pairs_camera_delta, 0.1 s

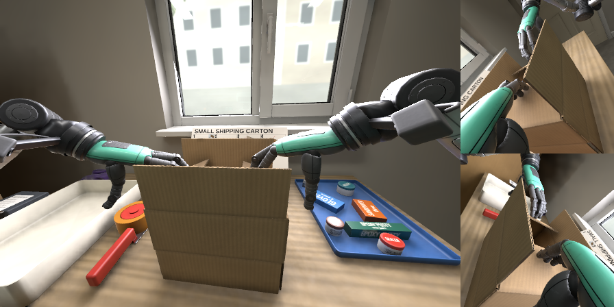R 95 70 299, -17 89 43, -85 -35 40, 96, tips 15 -9 124, 22 102 125, 3 103 125, -13 104 122, -28 103 103. L -168 88 329, 26 89 38, -93 33 -15, 96, tips 15 35 107, 22 -131 106, 3 -128 109, -13 -130 106, -30 -123 86. Base. Head 6 -1. Camera 380, -3 -94 -33

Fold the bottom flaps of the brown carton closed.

R: position x=-8 y=+20 z=+8 rotation rx=-0.2 ry=-0.2 rz=-0.3 grip=-1 thumb thumb_x=+0 thumb_y=+1 thumb_z=+0 index index_x=+1 index_y=+5 index_z=-2 middle middle_x=+1 middle_y=+1 middle_z=+0 ring ring_x=+0 ring_y=+0 ring_z=+0 little little_x=+0 little_y=-1 little_z=+1 | L: position x=+9 y=+20 z=+7 rotation rx=-0.1 ry=+0.0 rz=+0.4 thumb thumb_x=+0 thumb_y=+0 thumb_z=+1 index index_x=+0 index_y=+2 index_z=+1 middle middle_x=+1 middle_y=-1 middle_z=+0 ring ring_x=+0 ring_y=+1 ring_z=+0 little little_x=+0 little_y=-1 little_z=-2 | base forward=+0 left=+0 turn_left=+0.0
